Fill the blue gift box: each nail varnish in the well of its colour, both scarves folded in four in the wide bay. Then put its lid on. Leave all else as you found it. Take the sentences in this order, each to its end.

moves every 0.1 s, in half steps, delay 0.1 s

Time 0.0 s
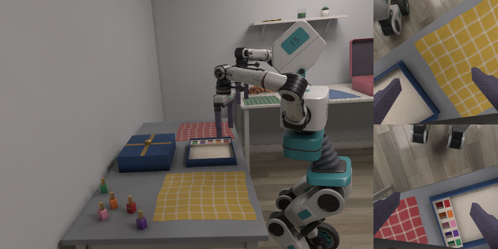C517 R574597653500600500452500412128e633544698 L537608557500600500452500412128e595554510

hold
R500496500 L500496500
R500484500e500484500 L500484500e500484500
R500468500e500466500 L500468500e500466500
R500456500e500456500 L500456500e500456500
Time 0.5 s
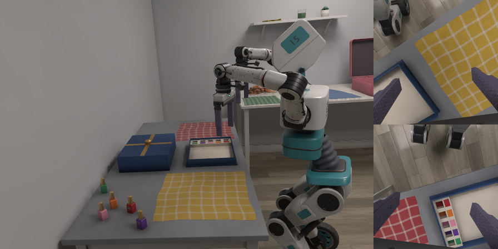C517 R574593653500600500452500412128e633541698 L537604557500600500452500412128e595550510

R500448500e499456498 L500448500e501454502
R500448500e499456498 L500448500e501454502
R500454500e499456498 L500454500e501456502
R500460500e500458500 L500460500e500458500
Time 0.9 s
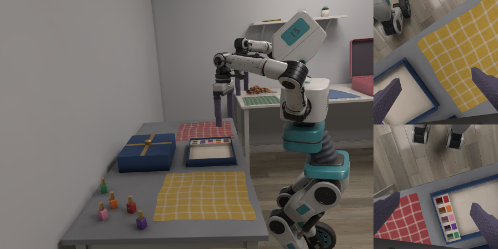C517 R574582653500600500452500412128e633531697 L537593557500600500452500412128e595540511

R500460500e500458500 L500460500e500460500
R500460500e500458500 L500460500e500460500
R500460500e500458500 L500460500e500460500
R500464500e501460502 L500464500e499460498
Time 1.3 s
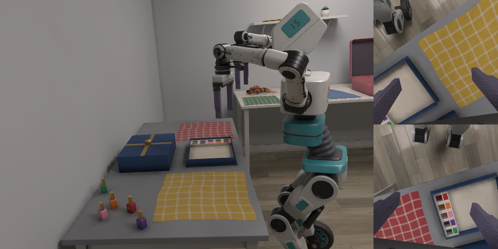C517 R574573653500600500452500412128e633522697 L537584557500600500452500412128e595531511

R500474500e499462504 L500474500e499466496
R500488500 L500488500
hold
hold
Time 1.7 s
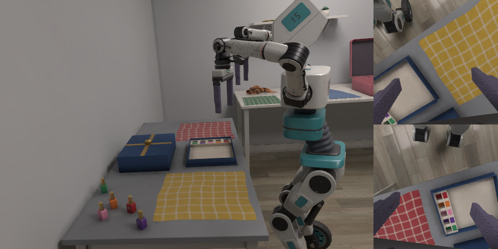C517 R574570653500600500452500412128e633517698 L537581557500600500452500412128e595527510

hold
hold
B500500501
B503500508
B509500522
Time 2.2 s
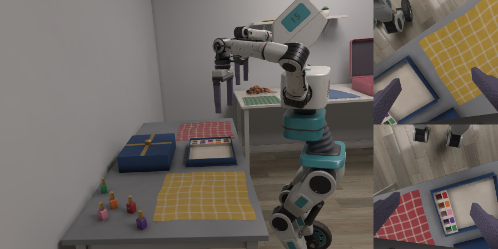C517 R574570652500600500453500412128e632517698 L538581556500600500453500412128e595527510

L499500498 B516501538
B521501551
R497500497 B525501561
L501500498 B527501568
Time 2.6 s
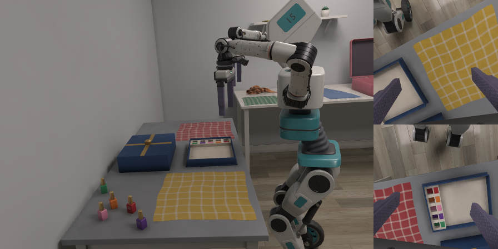C517 R561570643500600500466500406128e612517697 L539581543500600500466500406128e603527505

B529502571
B528502569
B525502563
B521501554
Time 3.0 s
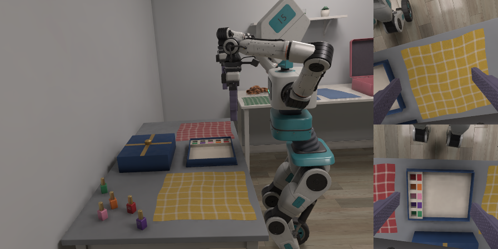C517 R546570627500600500486500401128e585517690 L545581524500600500486500401128e616527501

B517501542
R501500502 L499500502 B511500528
B505500512
L501498502 B505500493
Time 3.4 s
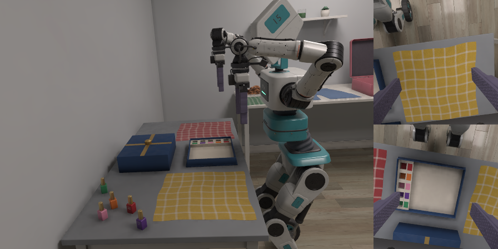C517 R540570619500600500495500400128e573517685 L549581517500600500495500400128e621527500

B512500473
R497500503 L495500504 B522499456
B530499445
R497502505 B533498440
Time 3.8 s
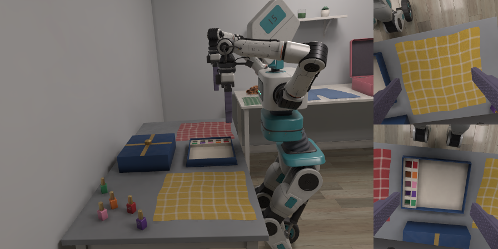C517 R533570631500600500483500401128e573517693 L529581528500600500483500401128e598527503

B531498441
B526499449
B518500464
B508500483
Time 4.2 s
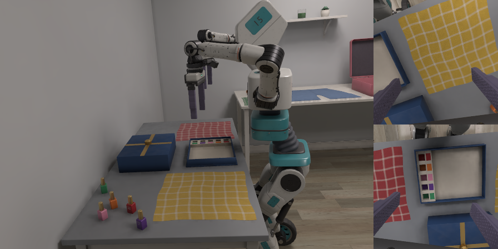C517 R524570648500600500469500405128e574517703 L504581547500600500469500405128e569527511

R503498495 L505500494
hold
hold
hold
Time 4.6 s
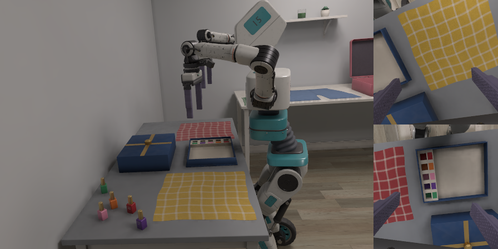C517 R524570648500600500468500405128e574517703 L505581547500600500468500405128e569527511

hold
hold
hold
L498500499
L493502496499498502500
